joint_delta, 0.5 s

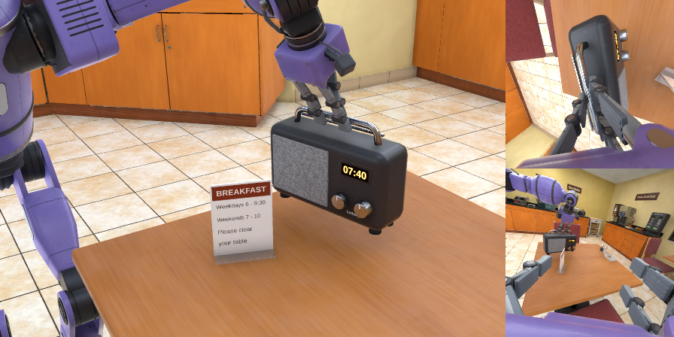R joints 47 60 10 131 -82 48 -16, 542 -72 319, 41 90 -15, 91 -42 -2, 128. L joints -40 126 73 82 -94 102 33, 569 518 230, -13 45 -88, 23 -85 -47, 11. Torso joints 312. Camera 1328 -63 553, -80 44 -41, 49 87 -3

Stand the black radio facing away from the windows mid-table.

R498500502501501500499500 L520499491533464428346489
